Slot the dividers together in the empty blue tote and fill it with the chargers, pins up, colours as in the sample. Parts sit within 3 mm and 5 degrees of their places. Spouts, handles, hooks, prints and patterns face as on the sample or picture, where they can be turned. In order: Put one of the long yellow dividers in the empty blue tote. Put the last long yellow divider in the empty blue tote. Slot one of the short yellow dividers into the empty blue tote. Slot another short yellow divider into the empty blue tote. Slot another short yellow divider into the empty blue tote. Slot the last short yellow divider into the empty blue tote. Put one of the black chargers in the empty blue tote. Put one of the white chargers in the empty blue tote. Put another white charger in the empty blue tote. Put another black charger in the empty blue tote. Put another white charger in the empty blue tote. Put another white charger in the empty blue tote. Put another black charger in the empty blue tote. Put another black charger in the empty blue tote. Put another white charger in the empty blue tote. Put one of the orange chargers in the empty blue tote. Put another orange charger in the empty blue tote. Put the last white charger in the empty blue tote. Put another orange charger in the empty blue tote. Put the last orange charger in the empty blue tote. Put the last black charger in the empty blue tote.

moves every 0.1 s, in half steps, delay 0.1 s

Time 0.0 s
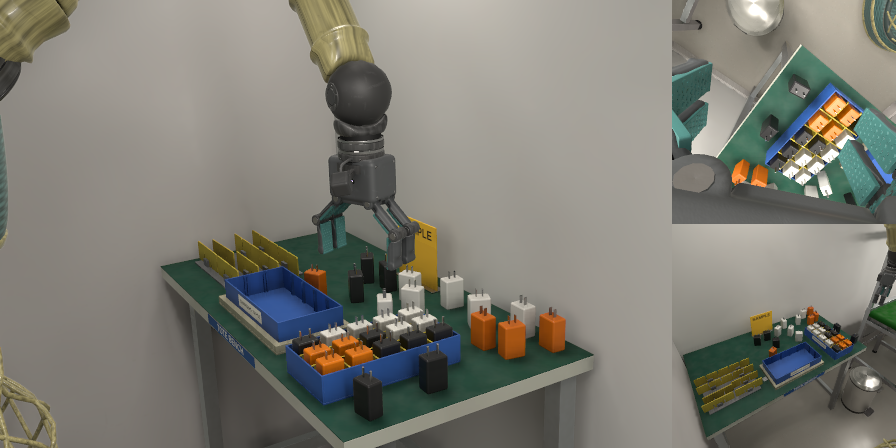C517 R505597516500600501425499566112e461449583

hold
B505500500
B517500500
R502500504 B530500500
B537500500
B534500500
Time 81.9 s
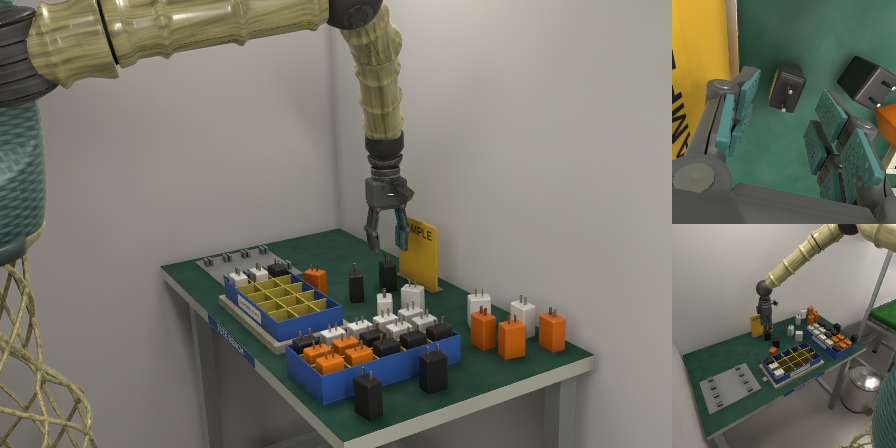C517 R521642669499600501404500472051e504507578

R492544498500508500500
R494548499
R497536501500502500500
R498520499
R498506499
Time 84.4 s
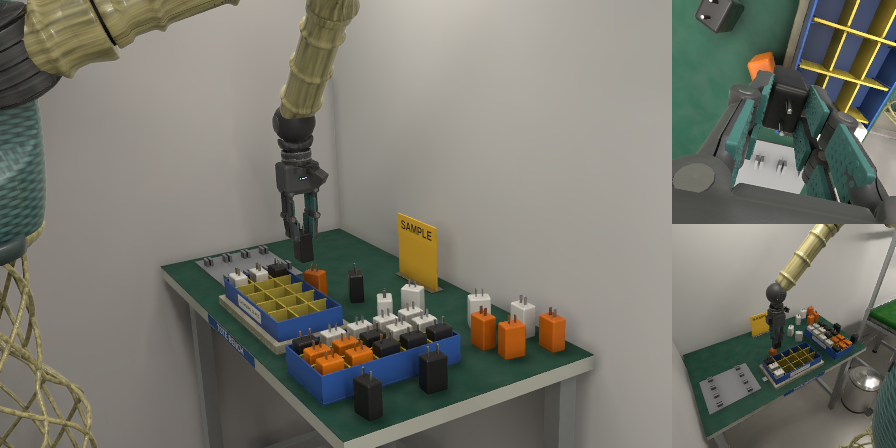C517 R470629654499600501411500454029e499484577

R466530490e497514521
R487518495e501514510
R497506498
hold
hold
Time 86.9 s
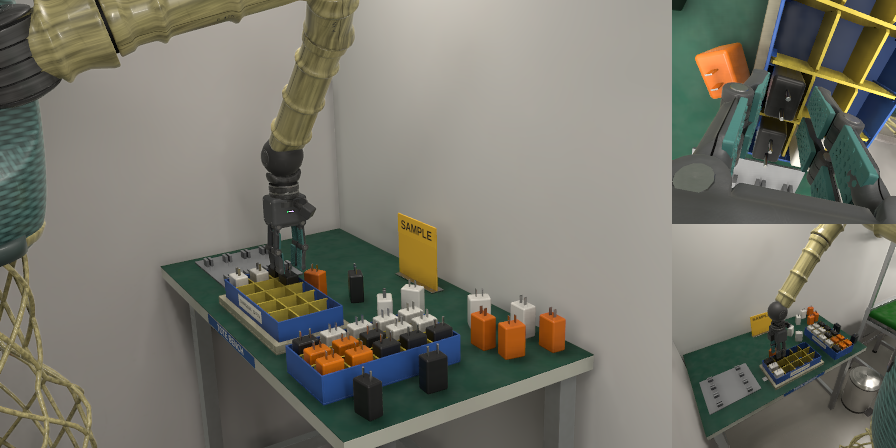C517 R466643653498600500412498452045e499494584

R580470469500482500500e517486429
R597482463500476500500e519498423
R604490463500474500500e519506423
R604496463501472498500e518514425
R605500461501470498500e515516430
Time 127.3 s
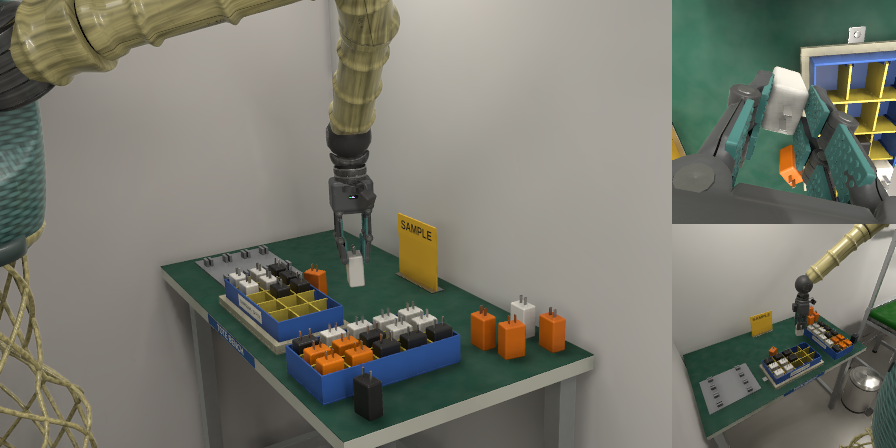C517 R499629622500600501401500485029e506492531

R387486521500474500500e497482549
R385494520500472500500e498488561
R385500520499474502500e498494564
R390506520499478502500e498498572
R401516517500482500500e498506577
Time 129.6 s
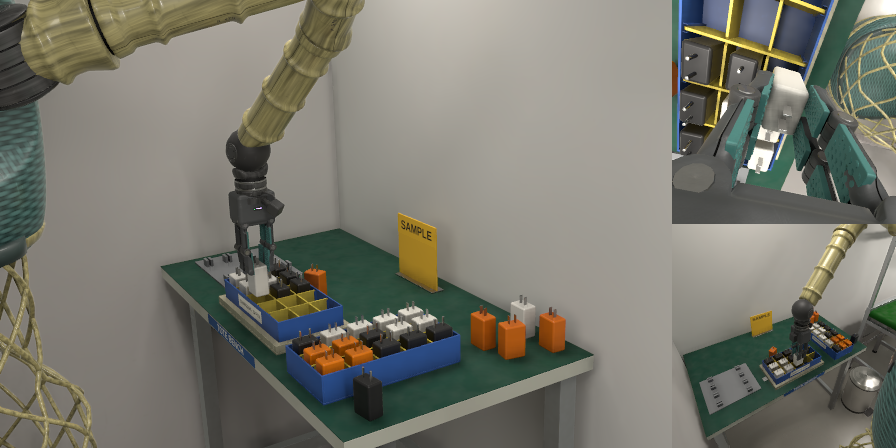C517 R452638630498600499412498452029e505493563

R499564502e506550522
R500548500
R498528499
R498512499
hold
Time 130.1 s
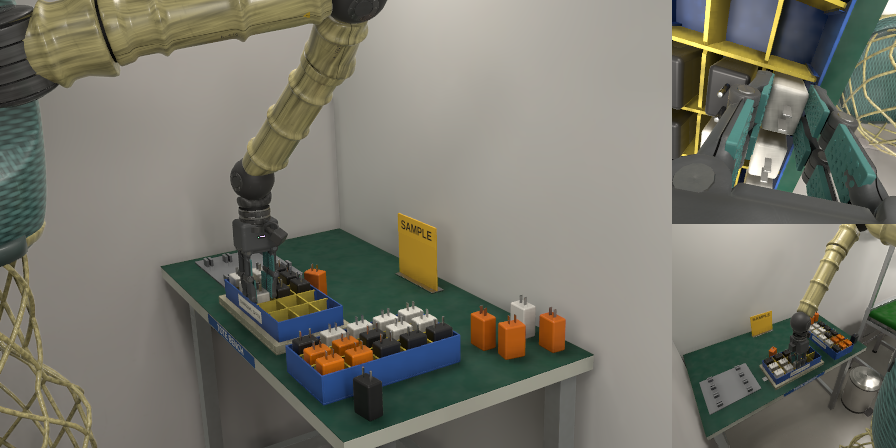C517 R452650630498600499412497452029e506504569

hold
R500502500500500500510
R500500500500500500504
hold
R500496500
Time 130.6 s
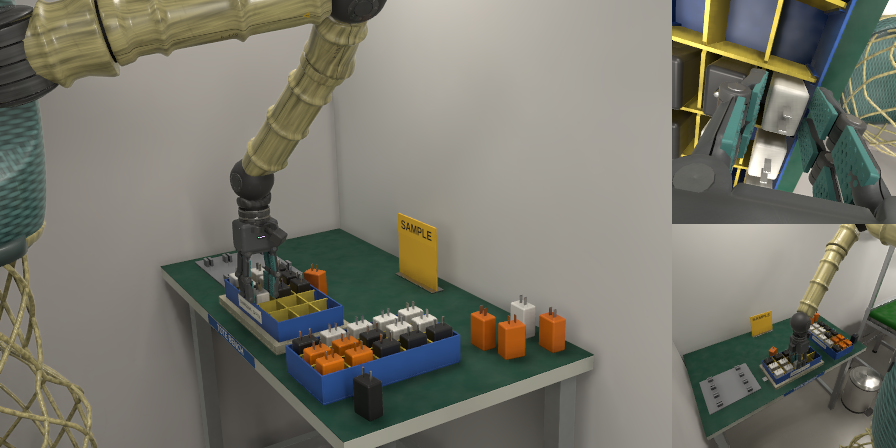C517 R452651630498600499412497452035e506504569

R500494500
R498490499
R497472501
R501452503500500500518
R512446511500496500500e497458482
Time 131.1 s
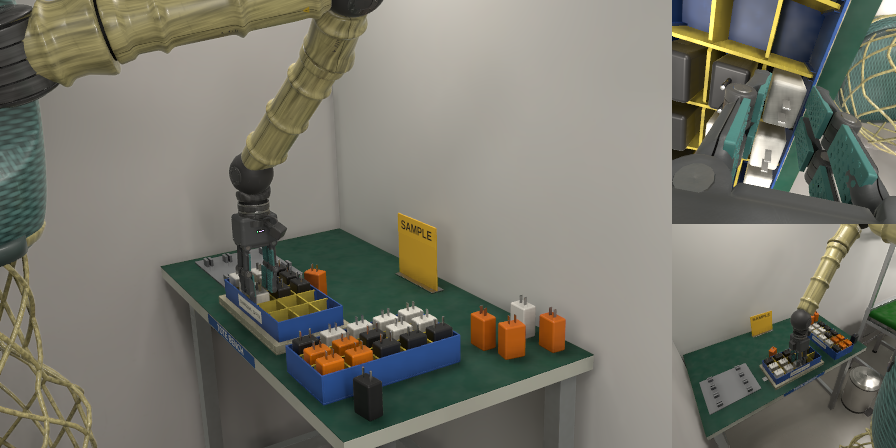C517 R452646630498600499412498452033e505501568

R524454523500488500500e496466486
R549470547500472500500e493472505
R572486568500456500500e492480523
R582496579501446498500e492492530
R582500579504442498500e494506531
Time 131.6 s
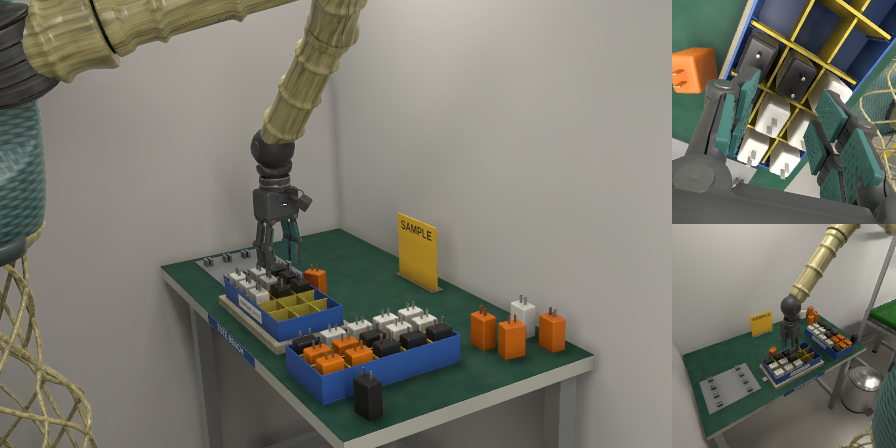C517 R465637642498600499427498431051e504493568

R575508570503448499500e497516530
R565514560501460498500e500522525
R545520542501478498500
R525524526501492498500
R510516510
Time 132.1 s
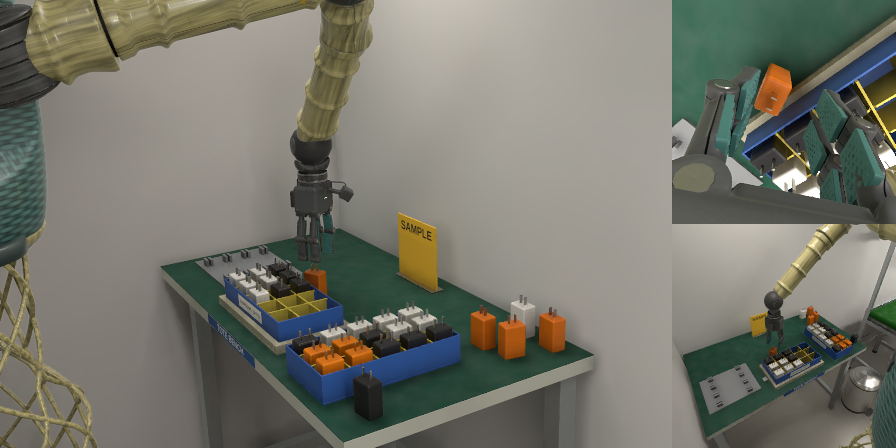C517 R482641658498600500456499410051e503497575

hold
R498498499
hold
hold
hold
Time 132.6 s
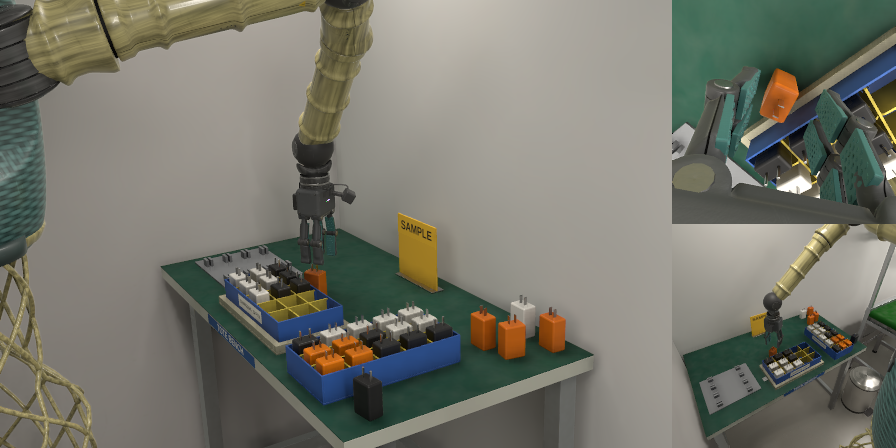C517 R483642659499600500456500410051e503499577

R498500499500500500484
hold
hold
hold
R500506500500504500500
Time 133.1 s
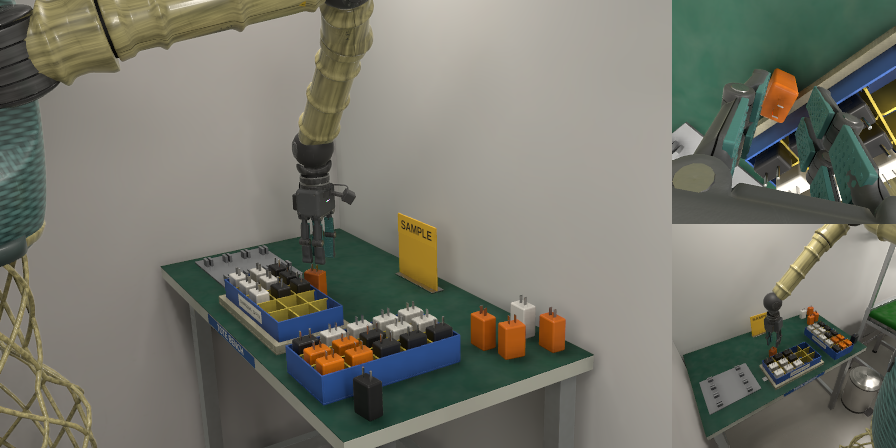C517 R483642659499600500456500410035e503499577

R500516500500514500500
R498528499500520500500
R498534499500518500500e501522510
R500534500501514498500e501524510
R498528499
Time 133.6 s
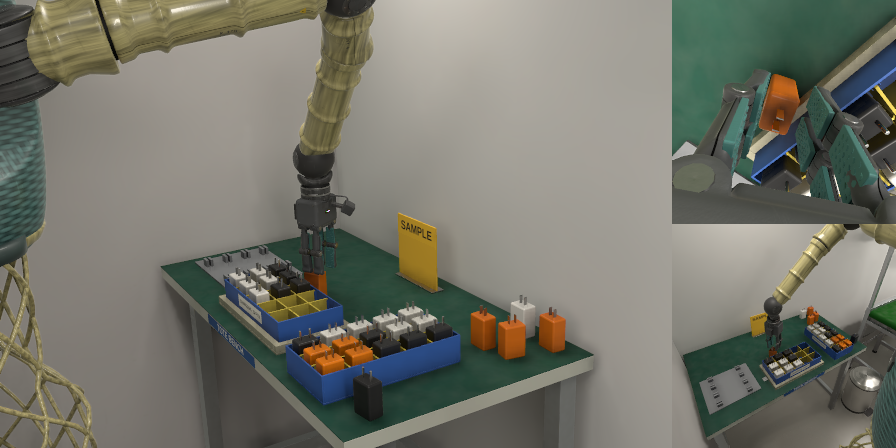C517 R483650658499600500444500417035e503503579

R497518501
hold
hold
R500498500500500500482
hold
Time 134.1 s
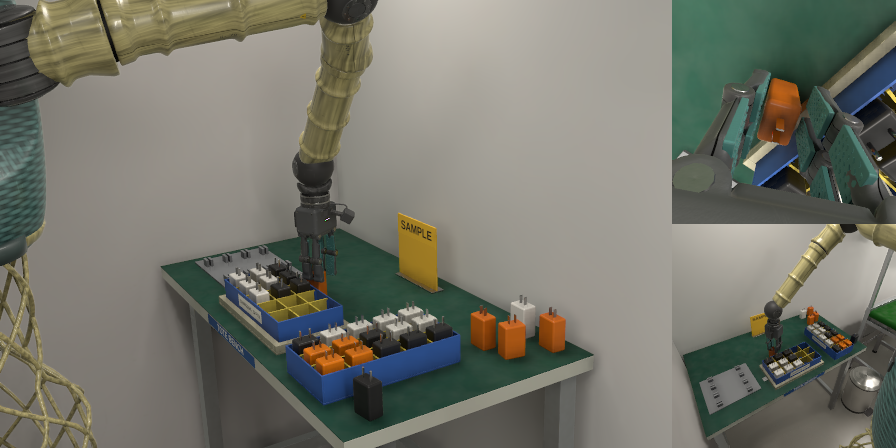C517 R483652658500600501443500418035e503505581

hold
hold
hold
hold
R500470500500502500500
R503440495500506500500e502464471
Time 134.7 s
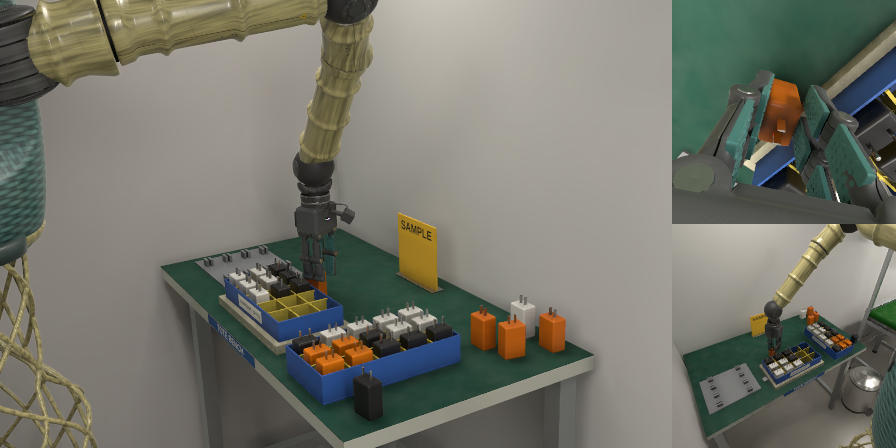C517 R483652658499600500443500418029e503505581

R515416474500520500500e507448439
R528410447500534500500e508444417
R527430416499542502500e509450399
R516462394499544502500e509468392
R490490393499540502500e506482404
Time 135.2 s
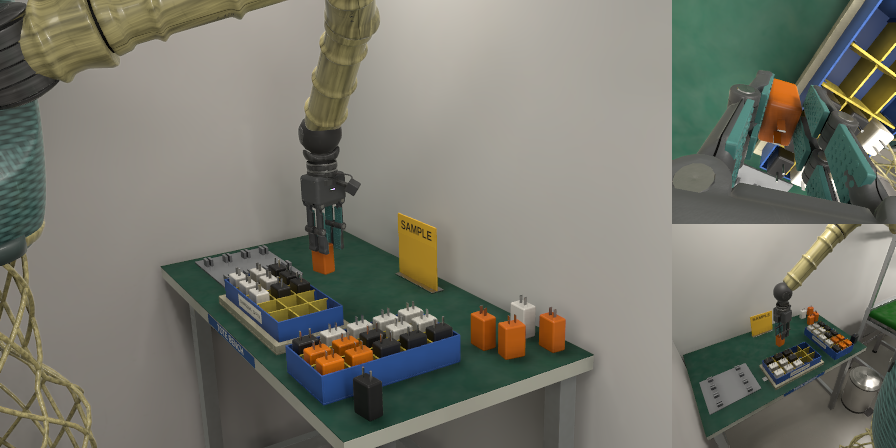C517 R488632644499600501423500436029e504491562

R466502407499532502500e503490426
R460510433498520499500e501498462
R467512461e501504487
R484508484
R496504495
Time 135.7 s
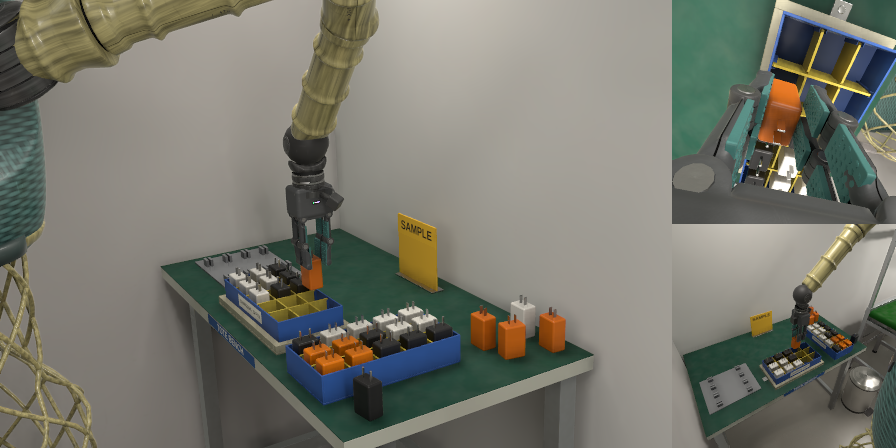C517 R481633626500600501412500452029e505489546

hold
hold
R497498501
hold
hold
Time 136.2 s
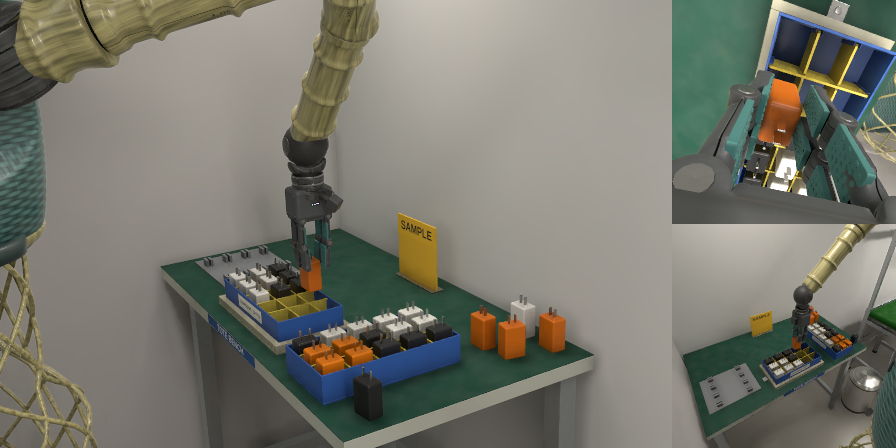C517 R481634625499600501412500453029e505489545

hold
R501524503499500502500
R501552503498500503500
R501566503e508542530
R501562503e508542523
R498546499
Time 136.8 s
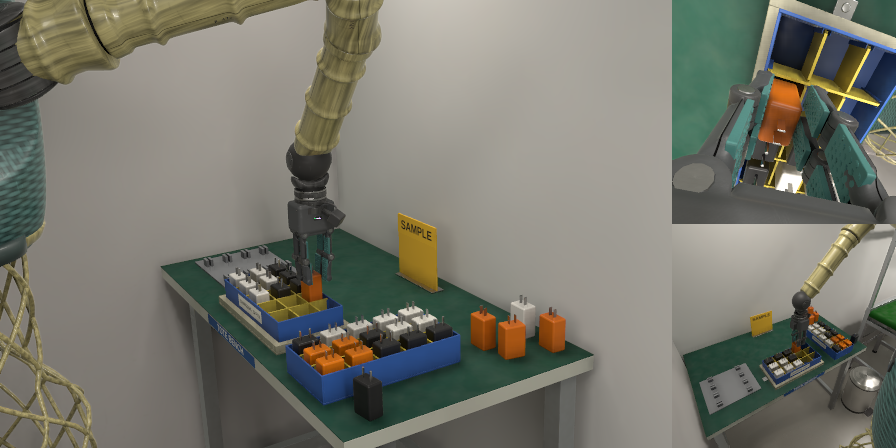C517 R481643626498600499412498452029e507495551

R498528499
R497512501
hold
hold
hold
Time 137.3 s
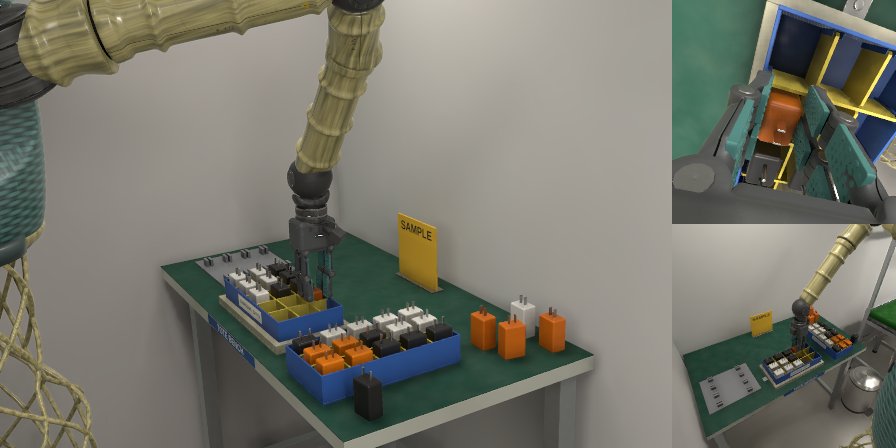C517 R481650626498600500412498452029e507499554

R500504500500500500510
R500502500500500500504
R499500502
R497496501
R498494499
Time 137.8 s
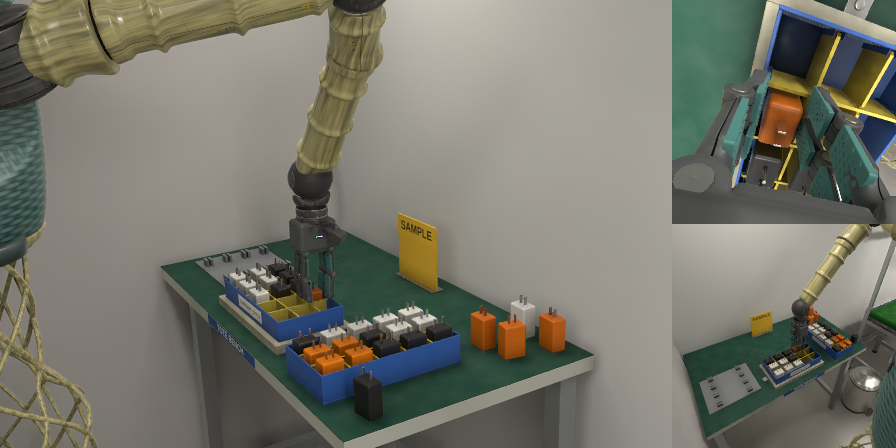C517 R481650626498600500412498452033e507500554

R500490500
R500470500
R503452499500500500518e497472473
R527456490e499478453
R559470478
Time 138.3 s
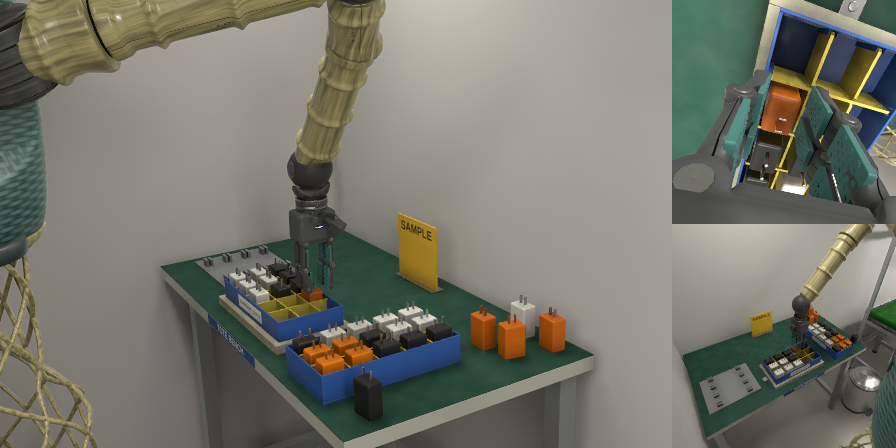C517 R482643626498600500412498452045e507495548

R588486467500502500500
R605494461e500504436
R611498459e501514434
R612500458499500497500e500516440
R611500459500502496500e498516446
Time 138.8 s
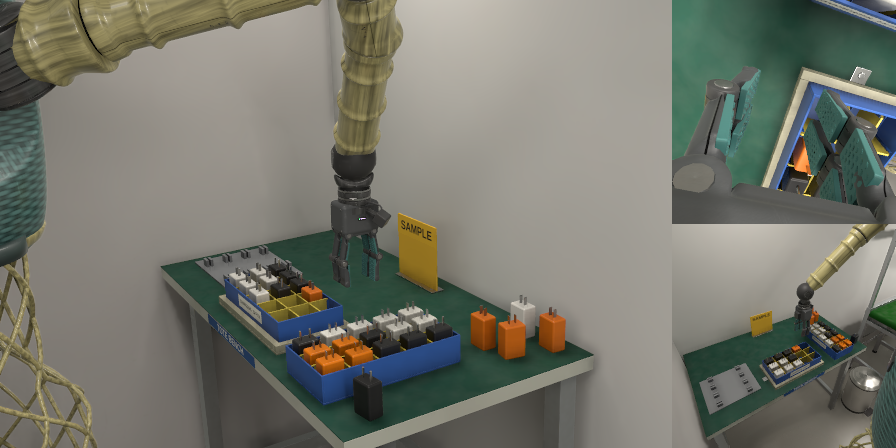C517 R505640617498600500412498453051e507495534

R612500460e499518458
R612500460e499518465
R611500459502500497500e499520469
R612500460e499520477
R611500459500502496500e501526482
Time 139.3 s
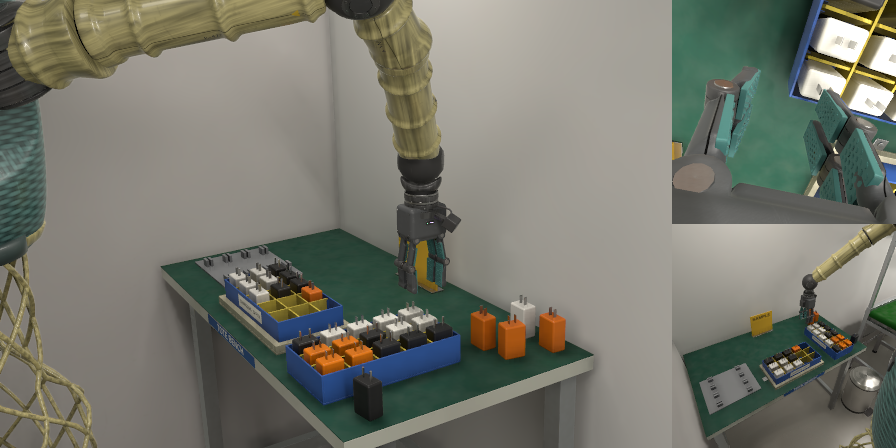C517 R537640605499600501411500454051e506501522

R611500459
R612500460500502496500
R612500460
R610502461e504534509
R600504465502500497500
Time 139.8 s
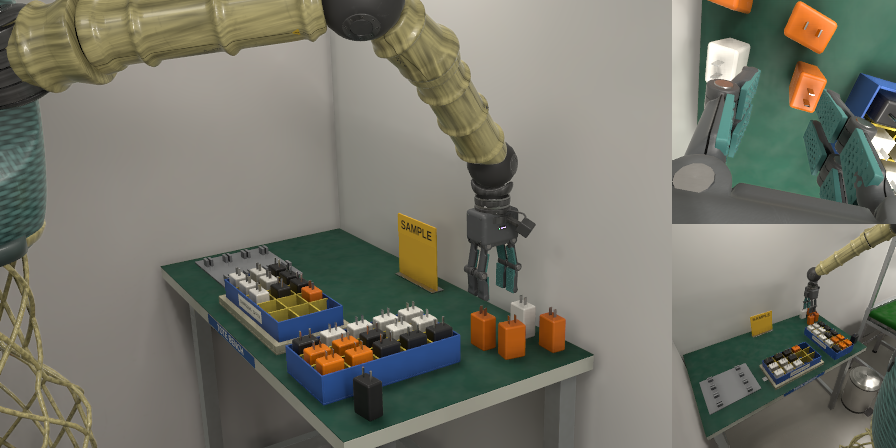C517 R568641594501600502411502455051e507508520

R588506467
R565508479
R541510489
R518504497
hold
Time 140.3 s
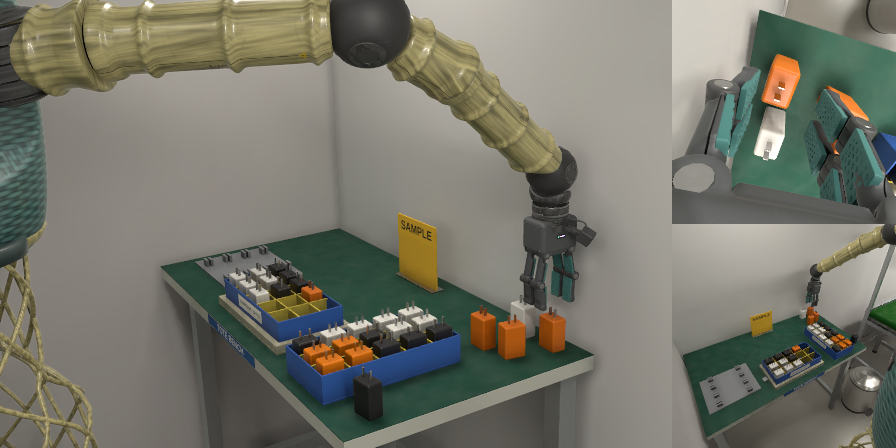C517 R590643586502600503411503455051e509517525

hold
R494496503
hold
hold
hold
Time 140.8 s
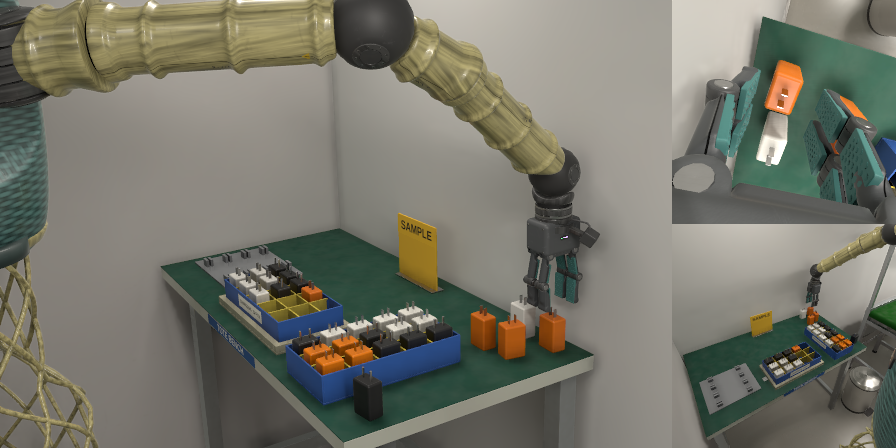C517 R590643585502600503411503455051e508516526

hold
R495498501
R495498501
hold
R497500501
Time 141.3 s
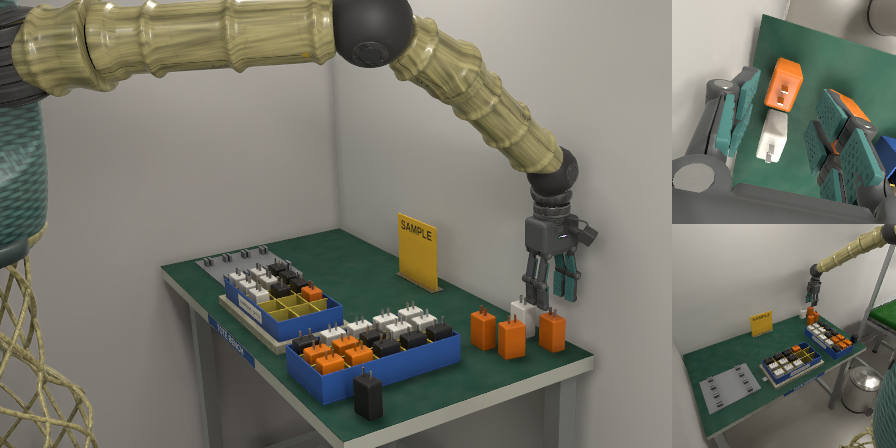C517 R590643586503600503411503455051e508516525

hold
hold
R501524498500506500496
R502546497500512500500
R502550497
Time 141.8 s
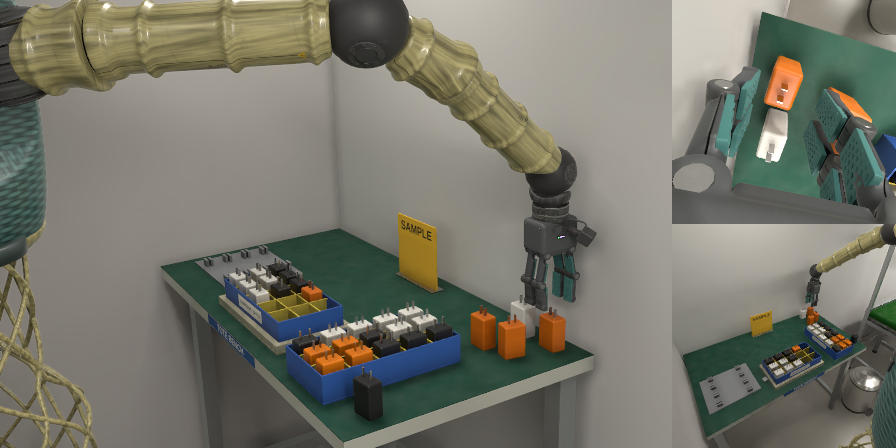C517 R589644586503600502410503457048e509518527

R503538499
R499518502
hold
R495494501
R495494501500500500470
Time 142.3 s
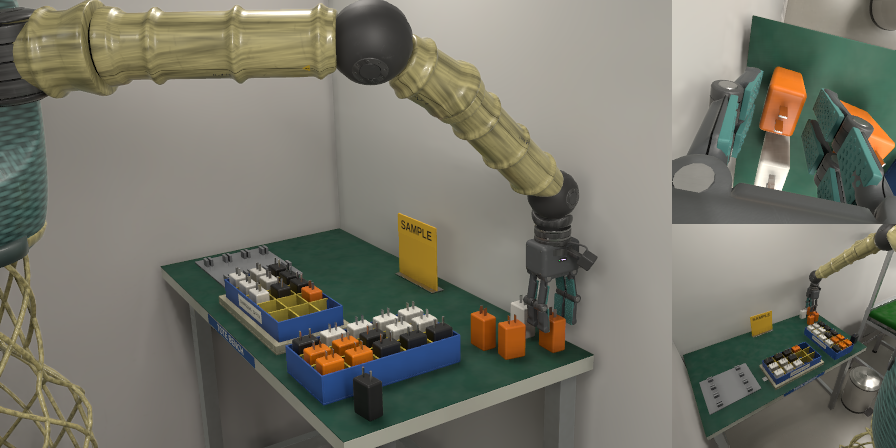C517 R590653585502600502408503460047e509522530

hold
hold
hold
hold
hold
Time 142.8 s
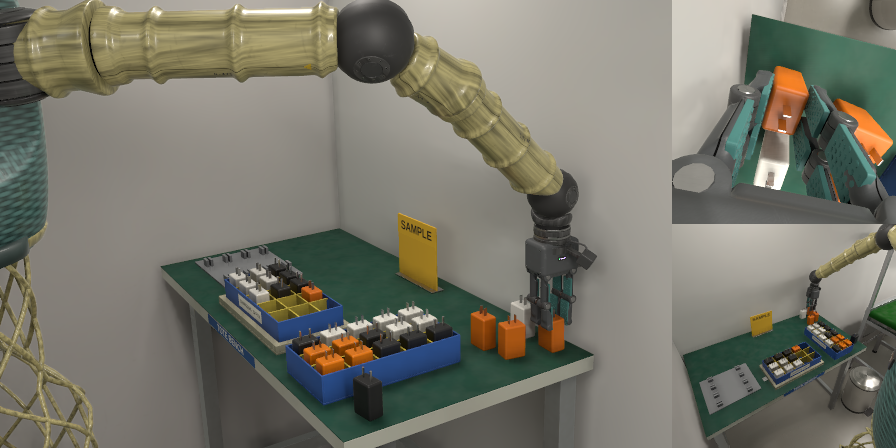C517 R590653586502600502408503460029e509522530

hold
hold
hold
hold
R502500497
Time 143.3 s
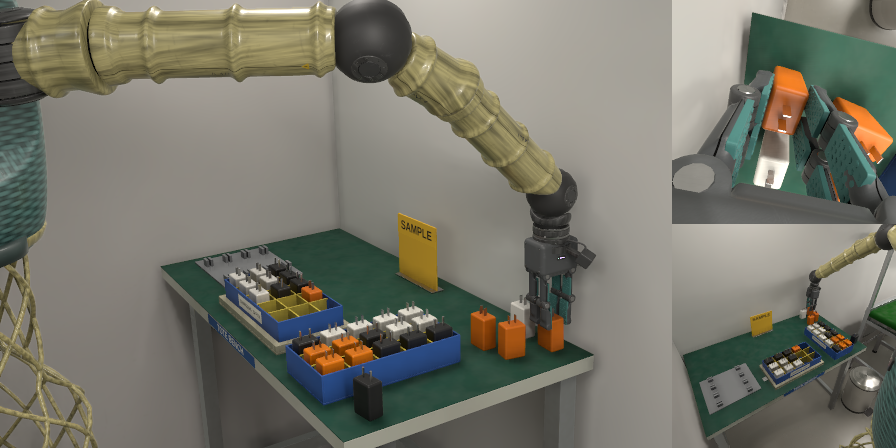C517 R590653586502600502408503460029e509522530

hold
hold
hold
R500498500499500497500
R499494502
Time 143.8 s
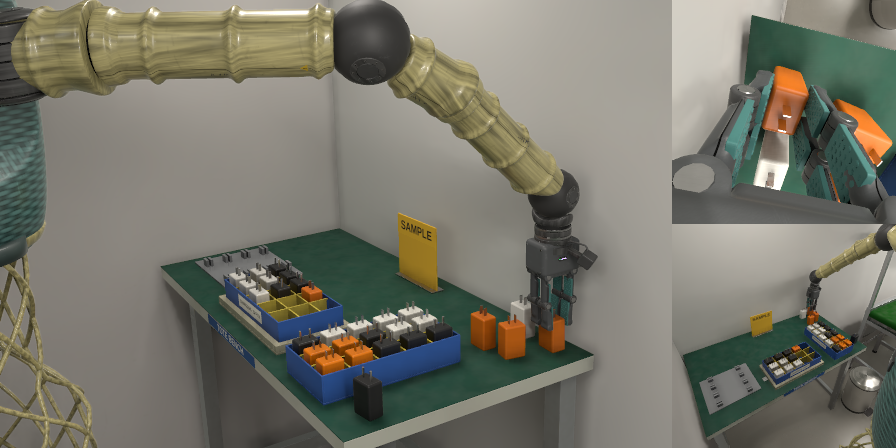C517 R590653585502600503408503460029e509523530

R497472501e498486483
R493442501e498470471
R473416507e493444457
R447402516499500502500e489432447
R421414526499498502500
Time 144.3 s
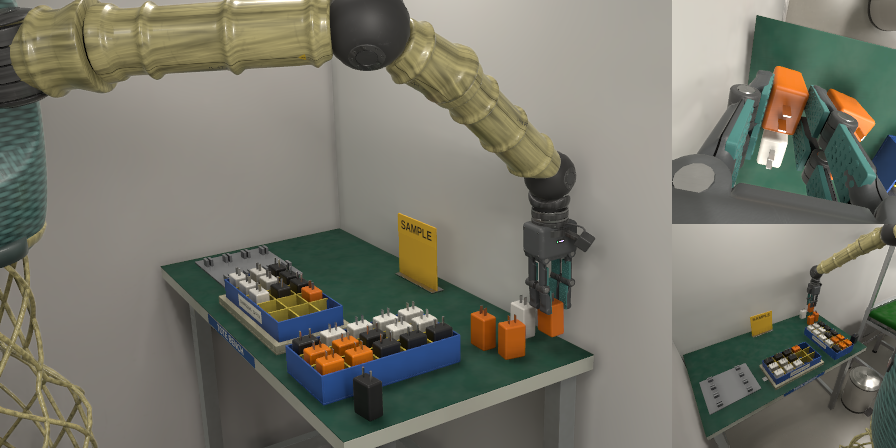C517 R588642586503600502408504460029e508515524

R399440532
R386462539498498503500e488462465
R379478539500498504500e489474471
R376490540501496503500e491480479
R376494540e494482490
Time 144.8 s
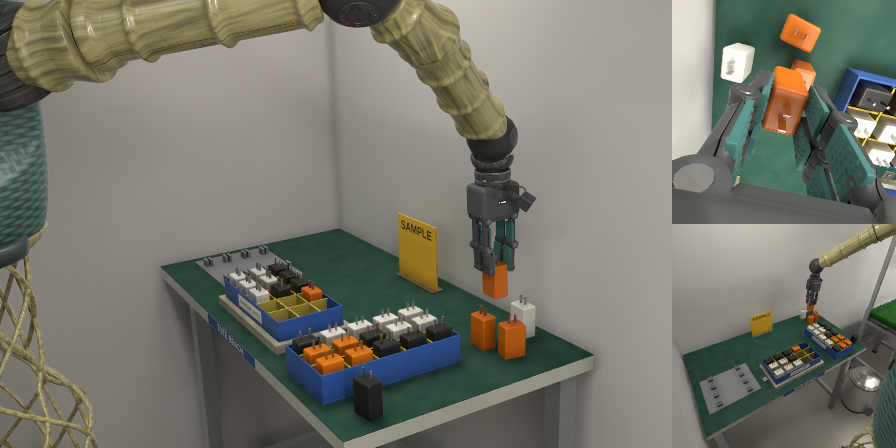C517 R562628594502600502409503459029e504501512

R376498540498498503500e497484501
R379498539498498503500e499486506
R380500537500496504500e500488512
R381500536e502486522
R383502535501498503500e503484527
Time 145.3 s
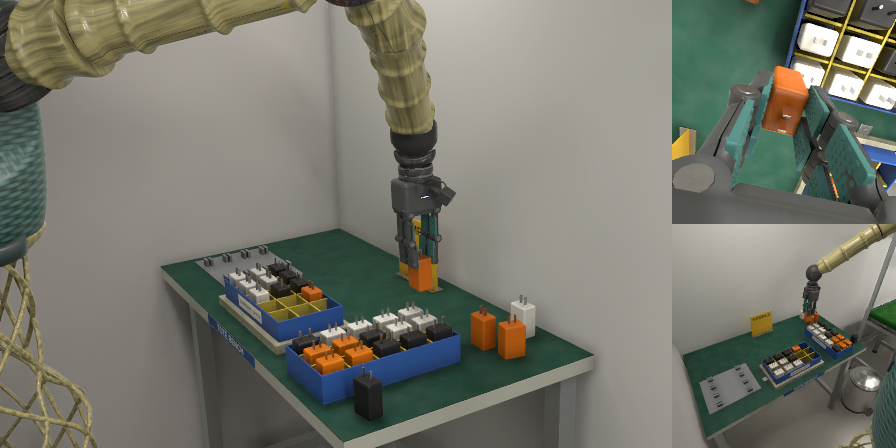C517 R528627605501600502410502456029e503495512

R383502535e504486537
R381500536499498502500e505484544
R379496539499496502500e505484551
R379498539e506486563
R382502537501498503500e505488567
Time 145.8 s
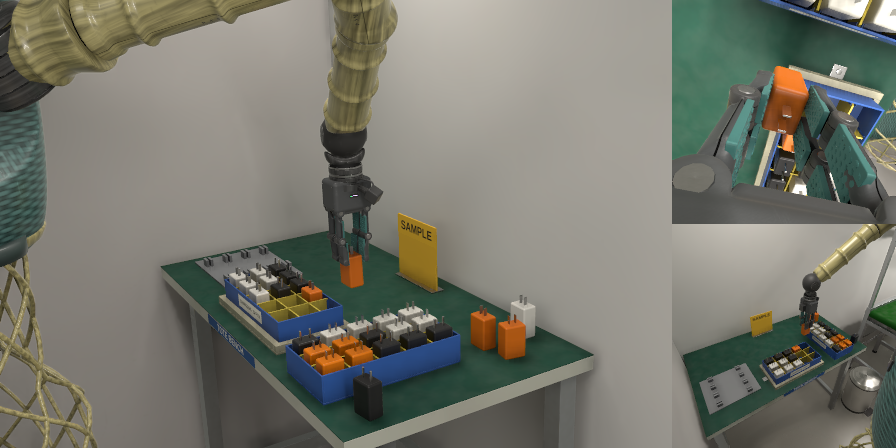C517 R496627615500600501411501454029e504490523

R393514534e506498570
R408522528501498503500e505508572
R439530518
R468532512
R489522503
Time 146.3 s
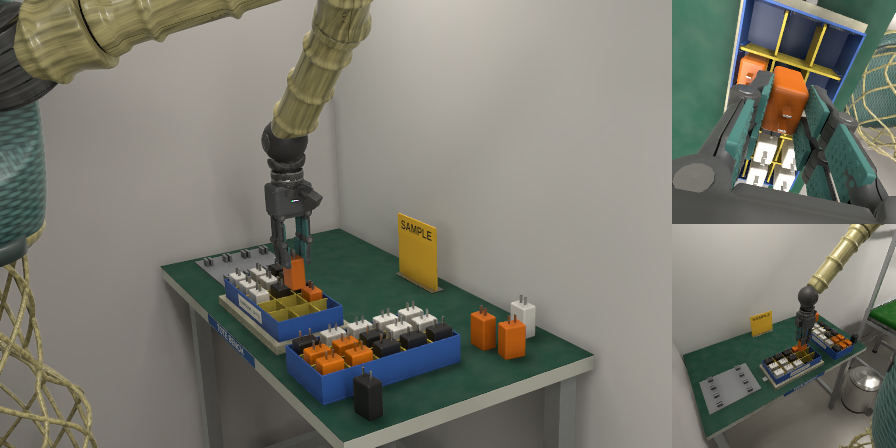C517 R470631623499600501412500453029e506490542

hold
R500498500
hold
hold
hold
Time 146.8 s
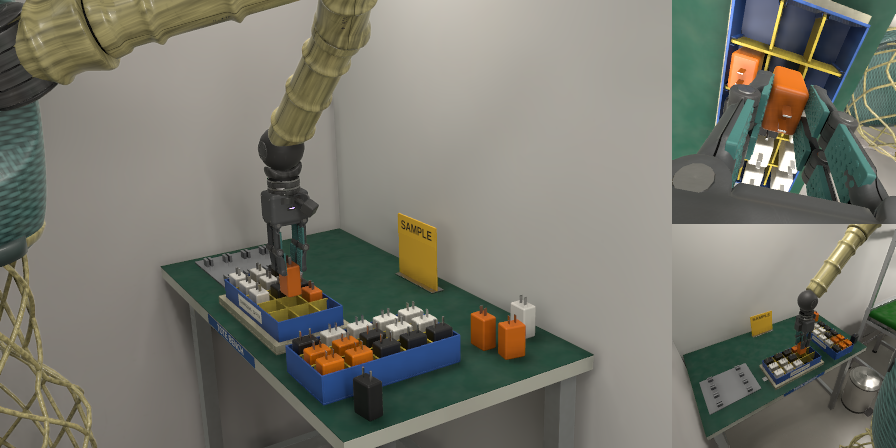C517 R469634623499600502412500453029e506492545

hold
hold
R499524502499500502500
R499552502498500503500e507534525
R499566502e508548526
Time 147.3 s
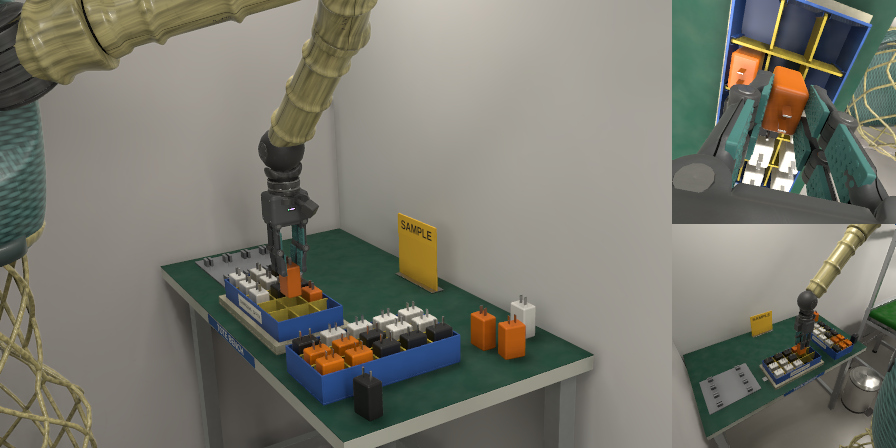C517 R469636623498600502412499453029e506493546

R502562501e507544525
R498546499
R497528501
R497512501
hold
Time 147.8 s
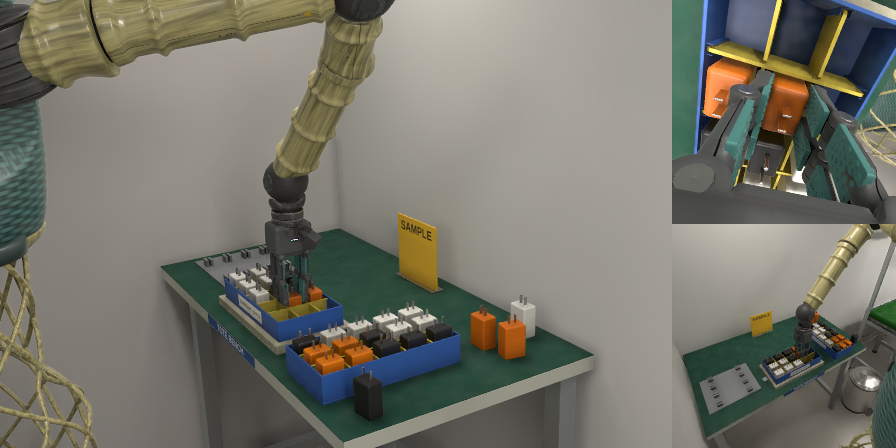C517 R469651623497600501412498453029e508503553

hold
R500504500500500500510
R500502500500500500504
hold
R500496500
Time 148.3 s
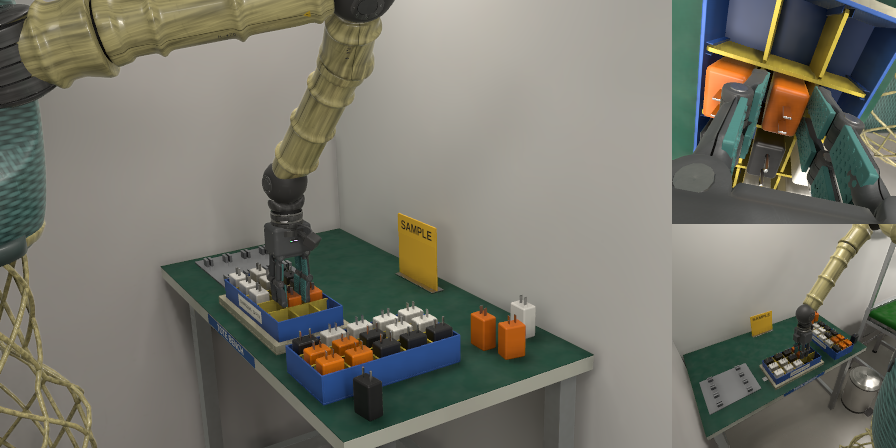C517 R469651623498600501412498453033e508503553

hold
R500490500
R499470502
R503452499500500500518
R522452494e497470461
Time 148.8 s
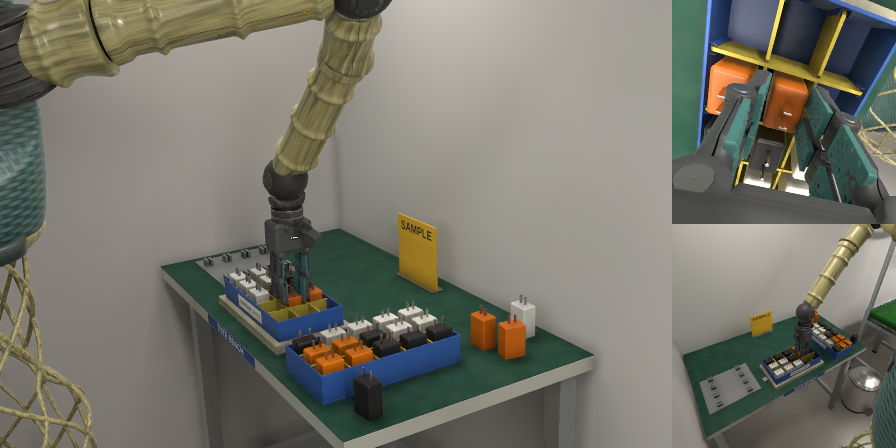C517 R469648624497600501412498453033e508501552

R547462490e497478452
R581480484e498486446
R606494480e498496446
R618500480e499504444
R617500477e499508453
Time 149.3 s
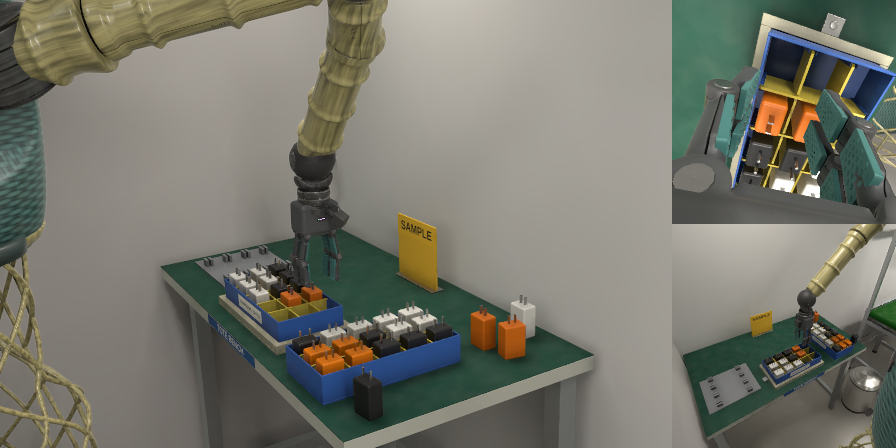C517 R486640620497600501412498453051e507495539

R615500476e500514456
R616500479499500497500e500514468
R616500479e500516475
R617500477499500497500e500518475
R617500477e502520485
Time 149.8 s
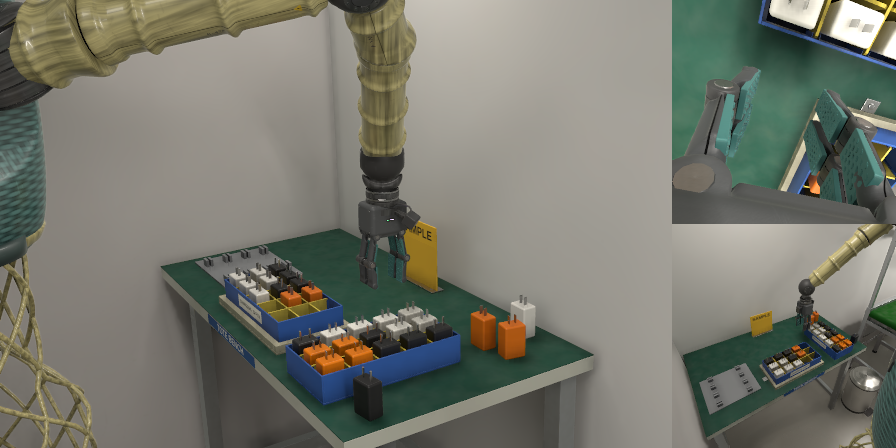C517 R519640614497600501412498453051e507499527

R616500479499500497500e502522492
R616498479e503522502
R614500478499500497500e504526505
R615500480
R613504479
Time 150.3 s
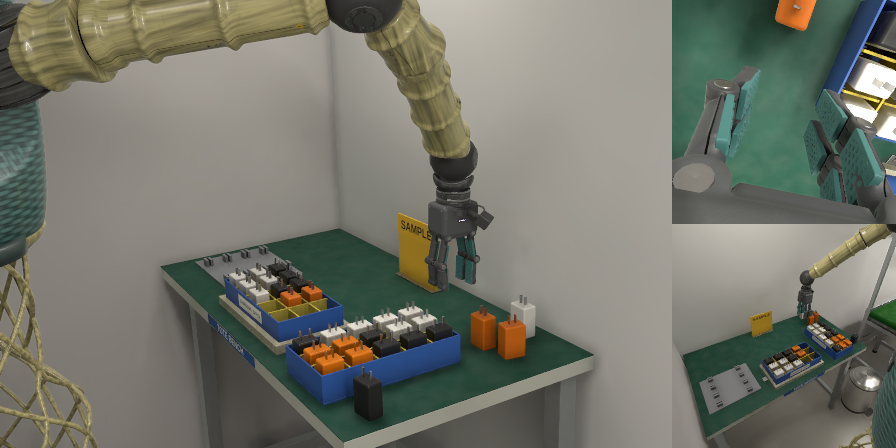C517 R551640607498600501412498452051e508506525

R605504482
R592506484
R567508488e504532521
R541510493
R518506497
